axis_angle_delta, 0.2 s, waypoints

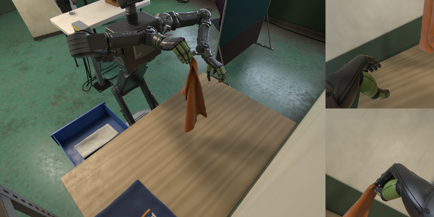R 516 -66 1340, 77 16 -62, 62 1 78, 0, tips 15 35 124, 22 50 126, 4 47 126, -13 47 122, -27 49 109. L 477 232 1011, 42 -29 -86, -90 0 -44, 70, tips 15 -4 125, 21 -89 125, 4 -89 125, -12 -90 122, -27 -90 109. Base. Camera 975 -623 1849, -50 42 -76, 68 73 -5

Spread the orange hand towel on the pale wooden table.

right position: 0.1 0.0 0.0; thumb: 0.4 3.2 -1.6; index: -0.3 -2.1 -1.0; middle: 0.1 -0.9 -0.5; ring: 0.0 0.0 0.0; little: 0.0 0.0 0.0
left position: 0.0 0.0 0.0; gripper: 7.0; thumb: 0.0 0.0 0.0; index: 0.0 0.0 0.0; middle: 0.0 0.0 0.0; ring: 0.0 0.0 0.0; little: 0.0 -0.2 0.0
base: -5.6 1.4 0.0
